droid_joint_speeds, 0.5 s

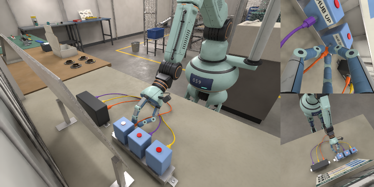R joints 0 42 111 -2 -37 61, 653 2 55, 84 2 -54, 29 -86 42, 11, tips 0 -14 146, 9 6 145, -13 9 147. Torso joints 292. Base. Camera 914 287 432, -59 -59 -55, -69 72 -4

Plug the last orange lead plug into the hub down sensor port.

[0.00, 0.06, 0.04, 0.01, -0.25, -0.01, 1.00, 0.000, 0.000, 0.000, 0.000, 0.000, 0.000, 0.000, 0.000, 0.000, 0.000, 0.000, 0.000, 0.000]
